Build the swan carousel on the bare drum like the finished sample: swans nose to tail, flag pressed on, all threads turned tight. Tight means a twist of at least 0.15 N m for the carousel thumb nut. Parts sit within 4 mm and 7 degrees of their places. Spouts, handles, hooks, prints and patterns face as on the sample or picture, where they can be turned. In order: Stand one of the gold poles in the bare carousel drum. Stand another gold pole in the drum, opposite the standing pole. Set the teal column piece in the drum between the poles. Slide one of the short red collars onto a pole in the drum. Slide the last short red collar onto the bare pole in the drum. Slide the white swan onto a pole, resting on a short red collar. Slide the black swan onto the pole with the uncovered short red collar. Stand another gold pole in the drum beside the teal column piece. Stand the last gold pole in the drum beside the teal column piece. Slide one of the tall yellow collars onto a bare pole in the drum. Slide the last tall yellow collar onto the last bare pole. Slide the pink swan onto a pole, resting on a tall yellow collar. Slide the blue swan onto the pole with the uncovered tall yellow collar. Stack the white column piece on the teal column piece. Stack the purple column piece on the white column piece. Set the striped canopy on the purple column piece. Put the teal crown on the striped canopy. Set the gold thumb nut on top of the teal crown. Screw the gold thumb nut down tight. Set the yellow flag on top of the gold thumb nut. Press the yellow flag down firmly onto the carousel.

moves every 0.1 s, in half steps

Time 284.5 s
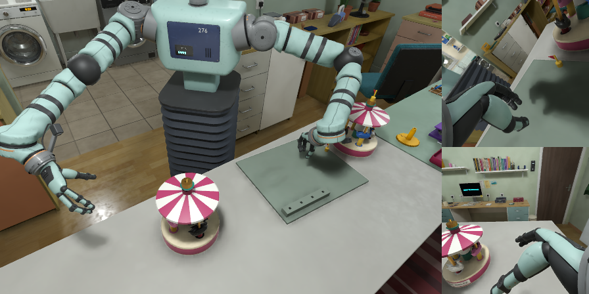C541 R418632353569569522527503404081t513489603i518589604m503590606e395590436 L578663428499600500523500403024t513479605i520442606m506443605e606590465

hold
hold
hold
L499496504
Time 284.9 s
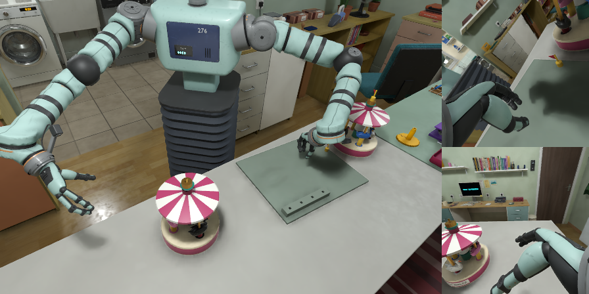C541 R418633353569570522527503404081t513489603i518589604m503590606e395590436 L578663428499600500524500403024t513479605i520442606m506443605e606590465

L499496504
hold
hold
L504494505498504499500
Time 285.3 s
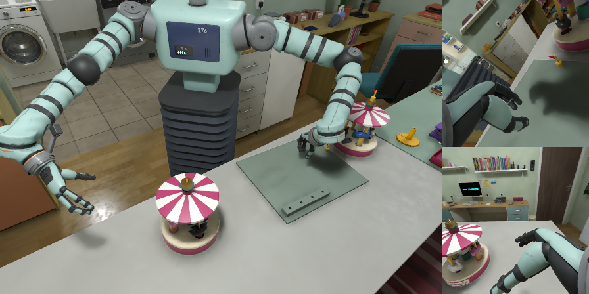C541 R418633353569570522527503404081t513489603i518589604m503590606e395590436 L578663428500600500523500403024t513479605i520442606m506443605e606590465

L512494511498510499500
L526496522500518500500
L539496531501528498500
L546496536501534498500
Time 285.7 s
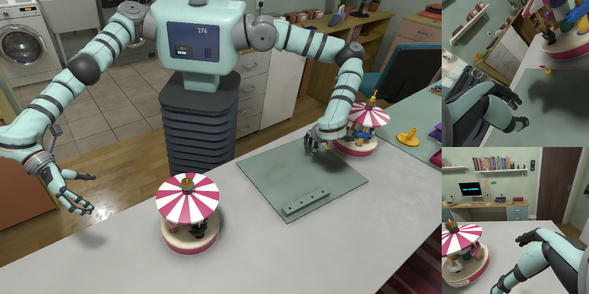C541 R418632353569570522527503404081t513489603i518589604m503590606e395590436 L585662433500600500507500400024t513479605i520442606m506443605e607587468

L550496536500534500500
L552496537500536500500
L549498538500536500500
L549496538499536497500
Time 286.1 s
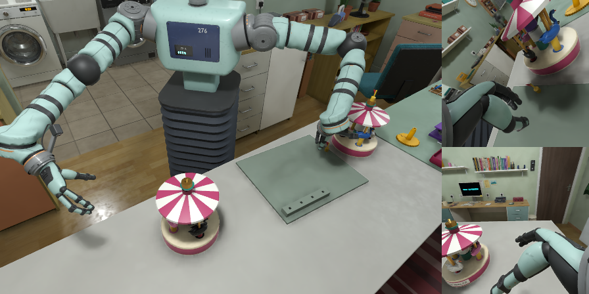C541 R418632353569570522527503404081t513489603i518589604m503590606e395590436 L596663440500600500479500402024t513479605i520442606m506443605e610581474

L550496536499536497500e506476533
L549496538500534500500e505480535
Re500500500 L548496537500532500500
L535496526499526497500
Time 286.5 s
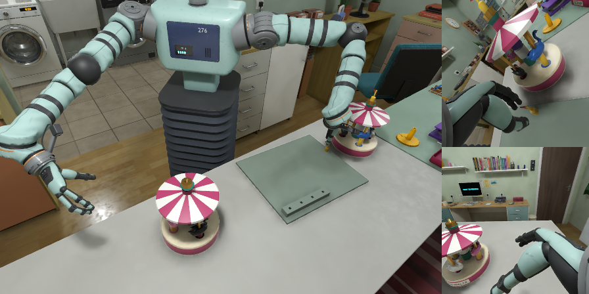C541 R418633353568570522527503404081t513489603i518589604m503590606e396590436 L607662448500600500455500411024t513479605i520442606m506443605e611575482

L520496516499516497500
L509496508
L501496506500502500500
hold
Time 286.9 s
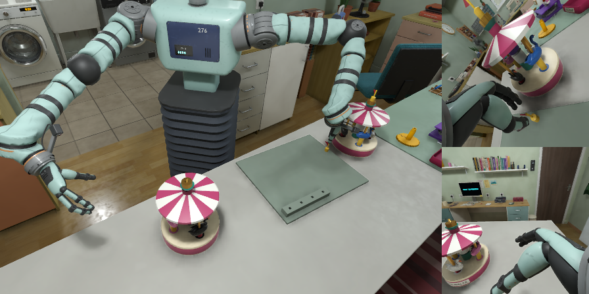C541 R418633353569570522527503404081t513489603i518589604m503590606e396590436 L609662449500600500451500413024t513479605i520442606m506443605e611574484

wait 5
L498496503
hold
hold
L498504503
L499512502
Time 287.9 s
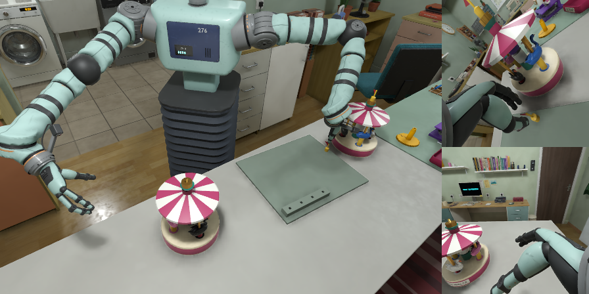C541 R418632353569570522527503404081t513489603i518589604m503590606e396590436 L609663449500600500451500413024t513479605i520442606m506443605e611574484

L499522502
L501532503
L499538502
L498536503t500497500i500504500m500503500
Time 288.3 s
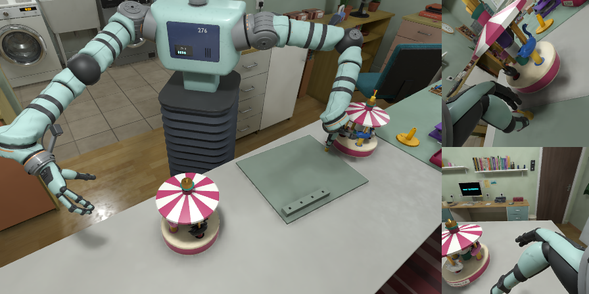C541 R418633353568570522527503404081t513489603i518589604m503590606e396590436 L609670449500600500451500413024t513479605i520442606m506443605e611582485

L498528503t500494500i500506500m500506500
L499518502i500506500
L499508502t500494500i500506500m500506500
Lt500495500i500506500m500506500
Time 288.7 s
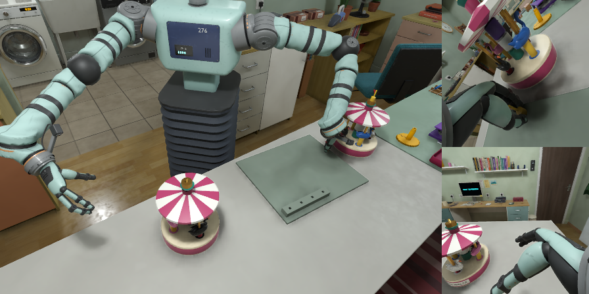C541 R418632353569570522527503404081t513489603i518589604m503590606e396590436 L609675449500600500451500413012t513474605i520448606m506449606e610588485

L499498502t500495500i500506500m500506500
Lt500498499i499502499m500501499
Lt500493497i499503498m500502498
Lt501491497i499503498m499502498
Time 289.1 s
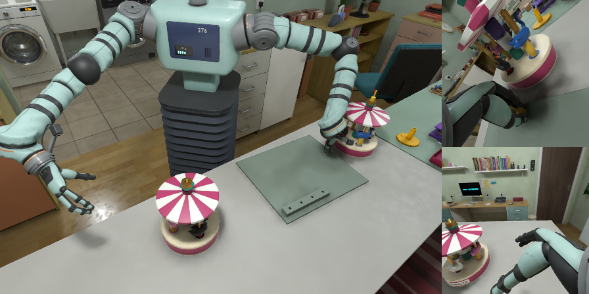C541 R418633353569570522527503404081t513489603i518589604m503590606e396590436 L609675449500600500451500413009t513473605i520451606m506451605e610588485

L498494503
L498482503i499504499
L499468502i499505499m500503499
L497458501
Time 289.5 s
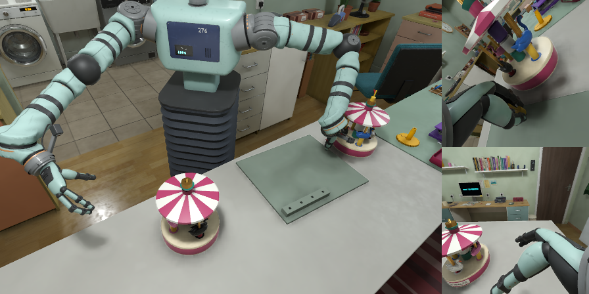C541 R418632353569570522527503404081t513489603i518589604m503590606e396590436 L609672449500600500451500413007t513471604i520450606m505451605e611584485

L493456500500498500500
L473472487500490500500
L451488469500480500500
L432496454500472500500
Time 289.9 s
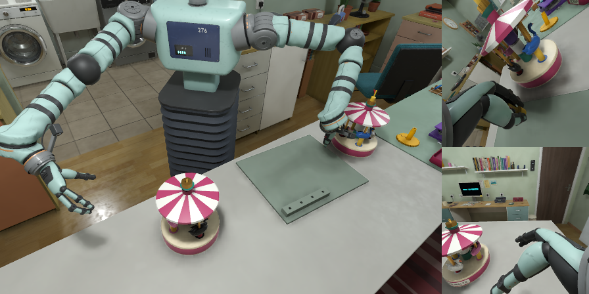C541 R418632353569570521527503404081t513489603i518589604m503590606e396590436 L603667446501600499458500409007t513471604i521451606m505451605e611580480

L418498447500466500500
L411498442500464500500
L409496441499462502500
L409496441499462502500
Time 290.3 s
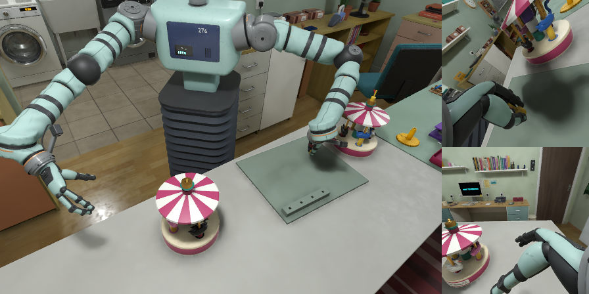C541 R418633353568570522527503404081t513489603i518589604m503590606e396590436 L584667433501600500484500401007t513471604i521451606m505451605e607590467

L411496442497464501500
L411496442497464501500
L411496442500462500500
L411498442500462500500
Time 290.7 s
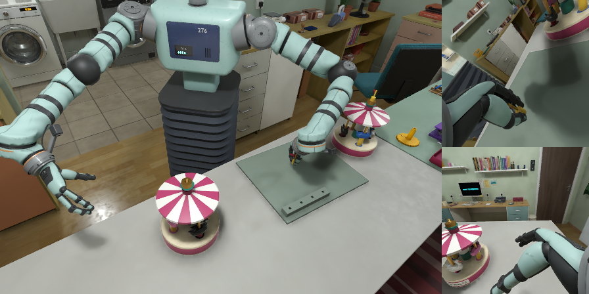C541 R418633353568570521527503404081t513489603i518589604m503590606e396590436 L565667419502600500512500401007t513471604i521451606m505451605e599598453

L410496444497464501500
L410490444497464501500e453532452
L413482444497464501500
L419464448497466501500
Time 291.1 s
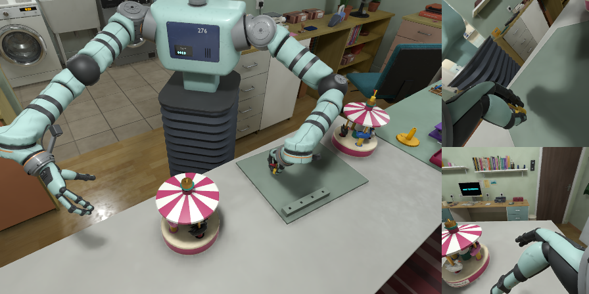C541 R418633353568570522527503404081t513489603i518589604m503590606e395590436 L545665406502600500539499408007t513471604i521451606m505451605e589605442

L424446451498468499500
L426438452498468499500
L428436454499470502500
L428436454499470502500
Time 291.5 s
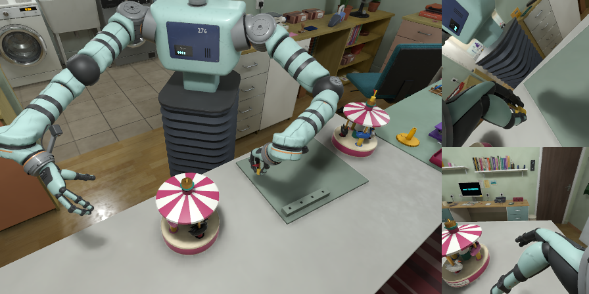C541 R418633353569570522527503404081t513489603i518589604m503590606e395590436 L529653394503600500559498420007t513471604i521451606m505451605e581601432

L426438455500470500500
L428438454498470499500
L428436454497470501500t500494498
L428436454499470502500
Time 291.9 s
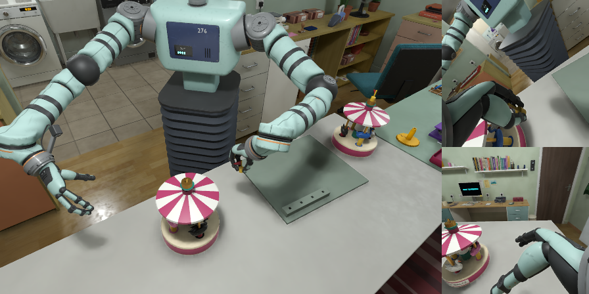C541 R418633353569570522527503404081t513489603i518589604m503590606e395590436 L513640383503600501576498435007t513471604i521451606m505451605e572596423

L428438454499470502500
L428436454498470499500
L428438454498470499500
L426440452497470501500
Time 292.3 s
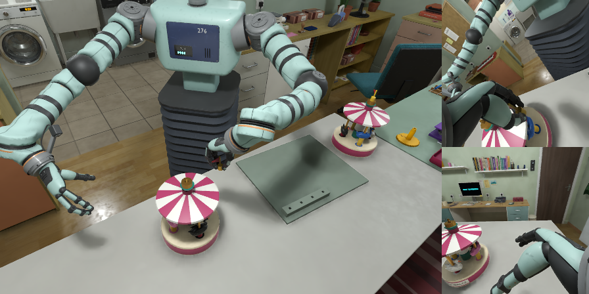C541 R418633353569570522527503404081t513489603i518589604m503590606e395590436 L497626372504600502589497455007t513471604i521451606m505451605e560589415

L426446452497472501500
L424464451499480502500
L429484455499488502500
L451494469498494499500
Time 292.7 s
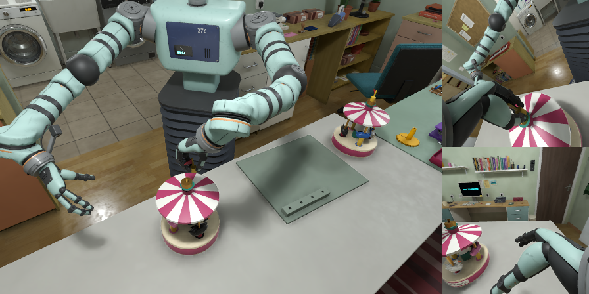C541 R418633353569570522527503404081t513489603i518589604m503590606e395590436 L480619361503600503595498469007t513471604i521451606m505451605e542583410

L476498486
hold
L502498504
hold
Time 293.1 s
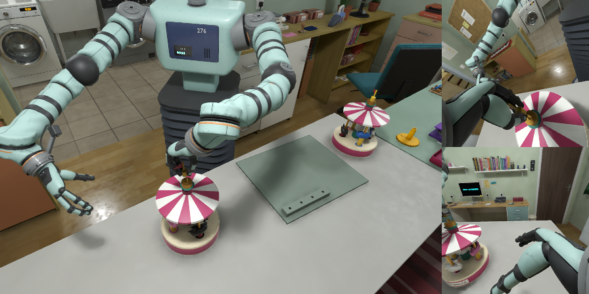C541 R418633353569570522527503404081t513489603i518589604m503590606e395590436 L477619359504600502595497470007t513471604i521451606m505451605e537582409

hold
hold
hold
L502498501503502502500
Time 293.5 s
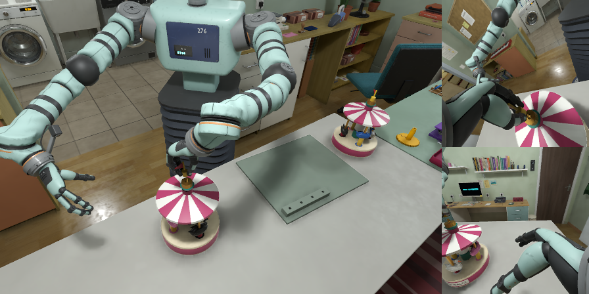C541 R418633353569569522527503404081t513489603i518589604m503590606e395590436 L477619359504600502595497470007t513471604i521451606m505451605e537582409

L506502499510508507500
L506506499510510507500
L503508502507506504500i498505498
L502506504
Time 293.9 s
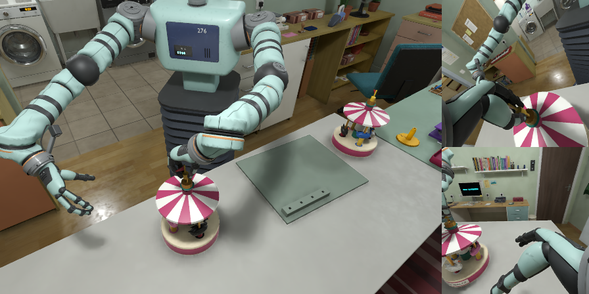C541 R418633353569570522527503404081t513489603i518589604m503590606e395590436 L478620358499600508594503465007t513471604i520451606m505451605e531582409

L502508504
L502506504
L501502506
hold
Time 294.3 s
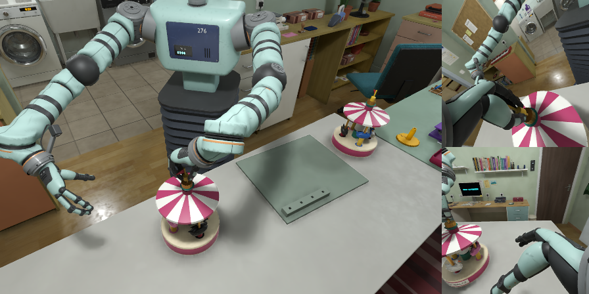C541 R418633353569570522527503404081t513489603i518589604m503590606e395590436 L478622358499600508594504465008t512472604i520451605m505452605e530582409

hold
L502498504
hold
hold
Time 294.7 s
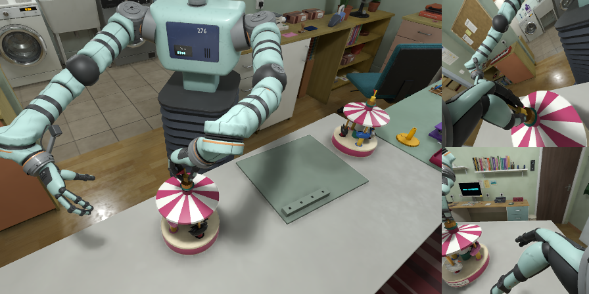C541 R418633353569569522527503404081t513489603i518589604m503590606e395590436 L478622358499600508594503465008t512472604i520451605m505452605e530582409

hold
hold
L504498505
hold
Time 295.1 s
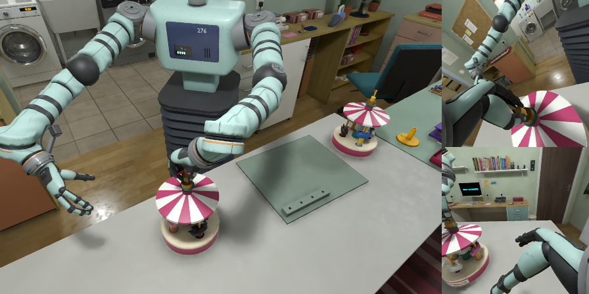C541 R418633353569569522527503404081t513489603i518589604m503590606e395590436 L478622358499600508594503465008t512472604i520451605m505452605e531583409

L504496505
hold
hold
L501500506
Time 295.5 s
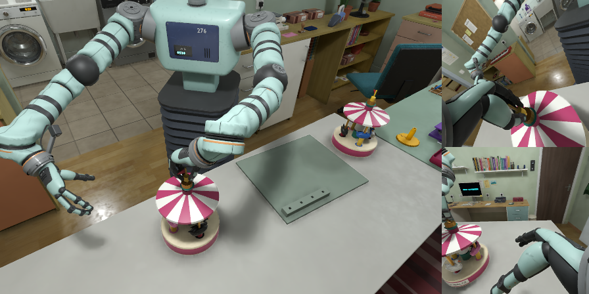C541 R418633353569569522527503404081t513489603i518589604m503590606e395590436 L478622358499600508594503465008t512472604i520451605m505452605e531583409

L501504506t500495499i500504499m500501500
Lt500498500i500501500
L501500506t500501500i500499500m500499500
Lt500501500i499499500m500499500
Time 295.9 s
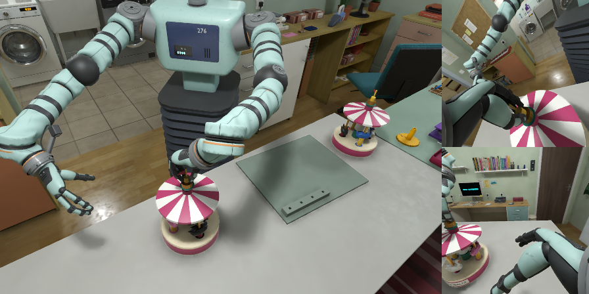C541 R418633353569570522527503404081t513489603i518589604m503590606e395590436 L478624359499600508594503465009t512473605i520450606m505451606e531583409

Lt500502500i499498500m500498500
Lt500502500i500497500m500497500
Lt500506500i500493500m500492500
hold
hold
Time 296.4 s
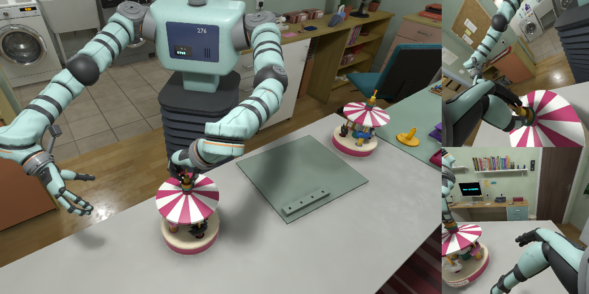C541 R418633353569570522527503404081t513489603i518589604m503590606e395590436 L478624359499600508594503465021t512478605i519444606m505444605e531584409

hold
Lt501501500i501499500m500498500
Lt501501500i501498500
hold
Lt500501500
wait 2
L502484504
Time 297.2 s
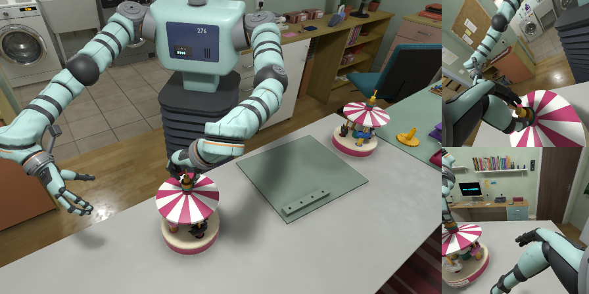C541 R418633353569570522527503404081t513489603i518589604m503590606e395590436 L478624359499600508594503465026t513480605i520440606m505441605e531583409

L502470504
L501452506
L498442506498498499500
L493456507497492498500
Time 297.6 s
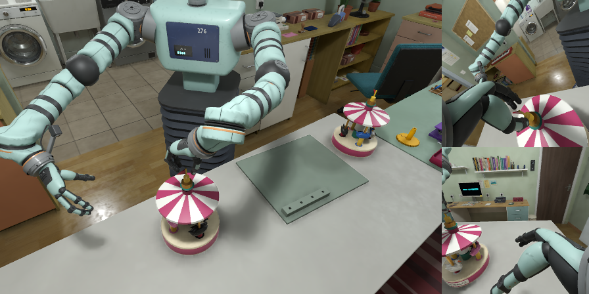C541 R418633353569569522527503404081t513489603i518589604m503590606e395590436 L478615359500600508594503466027t513480605i520440606m505441605e532579409

L487478508494486498500
L482492509490482501500
L481496511490480501500
L484500509493484500500
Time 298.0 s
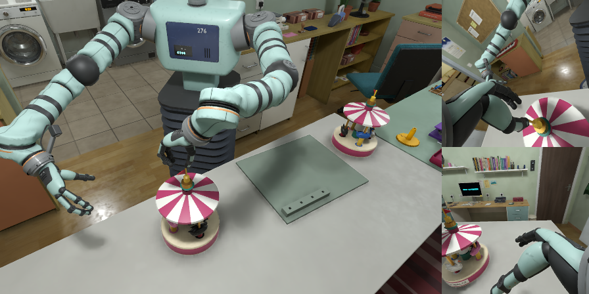C541 R418633353569569522527503404081t513489603i518589604m503590606e395590436 L474612360500600502598500478027t513480605i520440606m505441605e538580409

L492502504497492501500
L498500503
hold
L501498503498500499500
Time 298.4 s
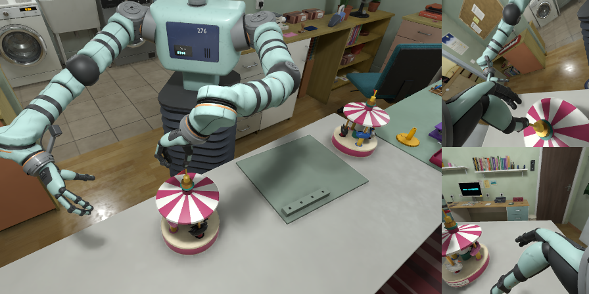C541 R418633353569569522527503404081t513489603i518589604m503590606e395590436 L473613360500600500598500481027t513480605i520440606m505441605e539581409

hold
hold
hold
L503498502
hold
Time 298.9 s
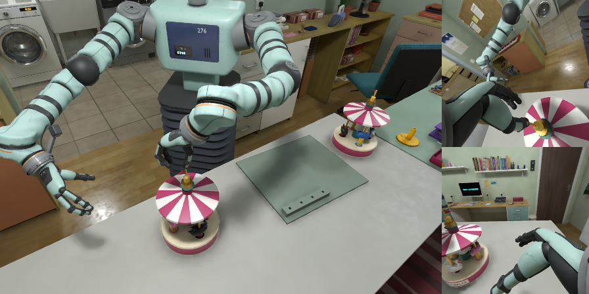C541 R418633353569570522527503404081t513489603i518589604m503590606e395590436 L473613360501600500598499481027t513480605i520440606m505441605e539581409

L503502502
L501508503
L501508503
L501510503
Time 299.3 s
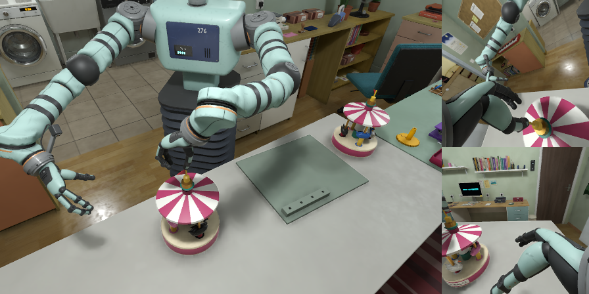C541 R418632353569570521527503404081t513489603i518589604m503590606e395590436 L473614360501600499598499481026t512480604i520440606m505441605e539582409

L501514503
L501518503
L502522501
L500526500t502501501
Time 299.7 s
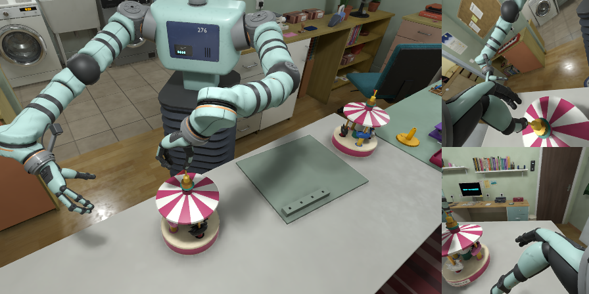C541 R418632353569570521527503404081t513489603i518589604m503590606e395590436 L473614360501600499598499481025t511479604i520440606m505441605e539582409

L500530500
L501500498500500500500
L501500498502500501500t503503502
Lt503504501
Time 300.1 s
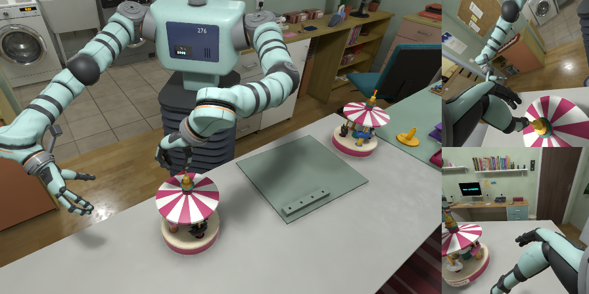C541 R418633353569569522527503404081t513489603i518589604m503590606e396590436 L473614359501600499598498482026t513480605i520440606m505441605e539582409

hold
hold
hold
L502492504
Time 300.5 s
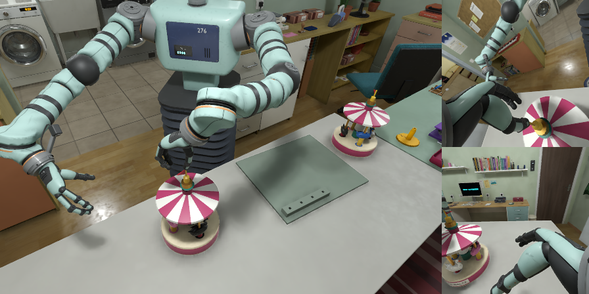C541 R418633353569570521527503404081t513489603i518589604m503590606e395590436 L473614360501600499598499481027t513481605i520440606m505441605e539582409

L502482504502498501500
L501480503t500501500
L501486503t499499500
hold
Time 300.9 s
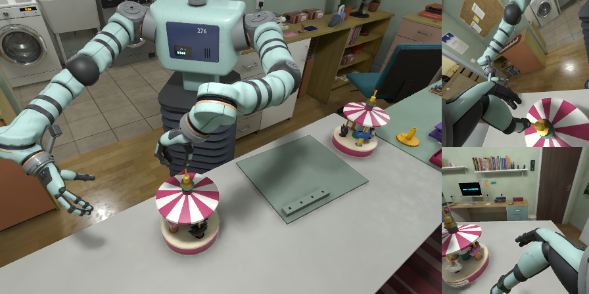C541 R418633353569570522527503404081t513489603i518589604m503590606e395590436 L473612360501600500598499482028t513482605i520440606m505441605e539580409

L502494504t499498500
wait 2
L501498503
hold
L501498503
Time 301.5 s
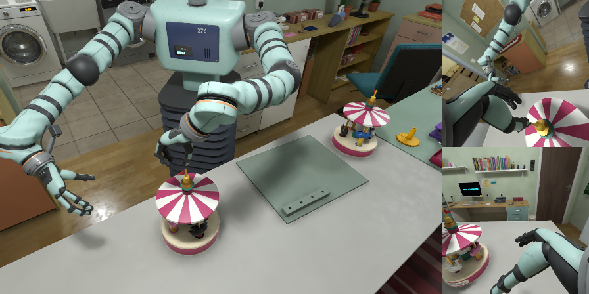C541 R418633353569570522527503404081t513489603i518589604m503590606e395590436 L473611360501600500598499482027t513480605i520440606m505441605e540580409

L499498502
hold
hold
hold
L501484506t500505500i500496500m500495500
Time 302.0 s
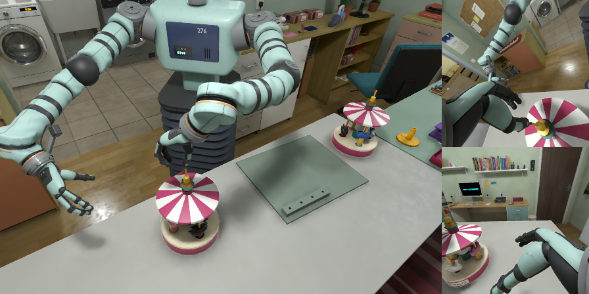C541 R418633353569570522527503404081t513489603i518589604m503590606e395590436 L473611359501600500598499482027t513480605i520440606m505441605e539580409

L506468509t500510500i500490500m500490500
L518448524t500515500i500485500m500485500
L533434541t500513500m500487500
L549446560
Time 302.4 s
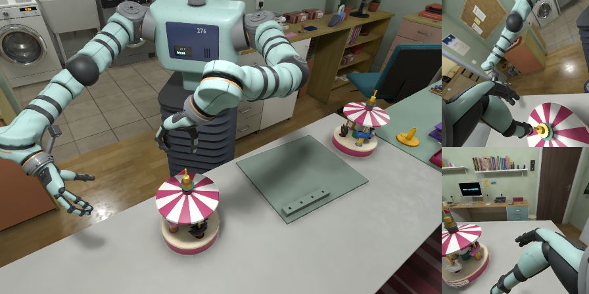C541 R418633352569569522527503404081t513489603i518589604m503590606e395590436 L476601364501600499598499482053t513493605i520427606m505428606e546576410

L561468575
L564486580502502501500
L562494576
L546498557
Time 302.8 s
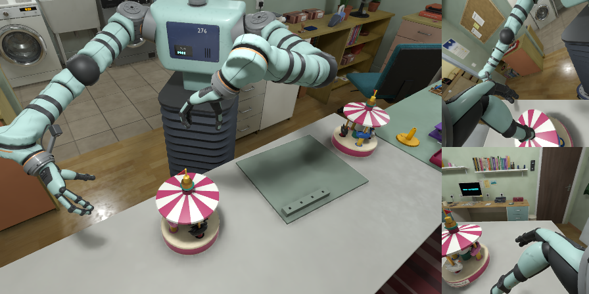C541 R418633353569570522527503404081t513489603i518589604m503590606e395590436 L489597380500600499598500482059t513497605i520425606m505424606e566577416

L529498539
L513500521
hold
hold
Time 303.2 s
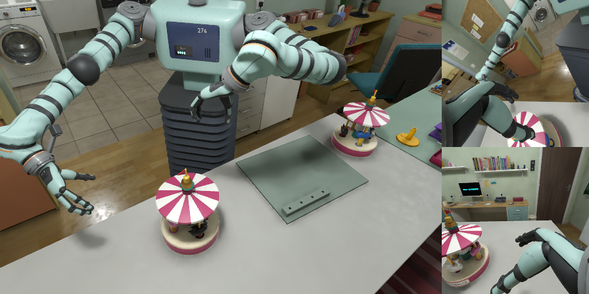C541 R418633353569570522527503404081t513489603i518589604m503590606e395590436 L493598385500600500598500482060t513497605i520425606m505424606e571577419

hold
R502496508
hold
L501496503
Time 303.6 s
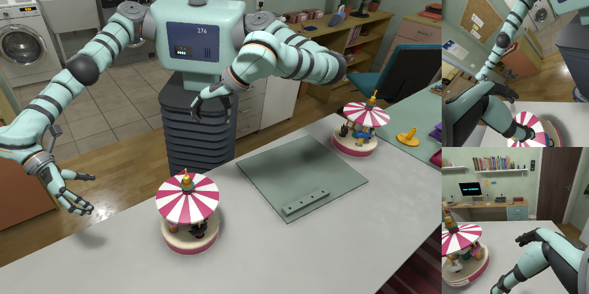C541 R418633353568570522527503404081t513489603i518589604m503590606e395590436 L493598385500600500598500482060t513497605i520425606m505424606e571577419

hold
hold
hold
hold
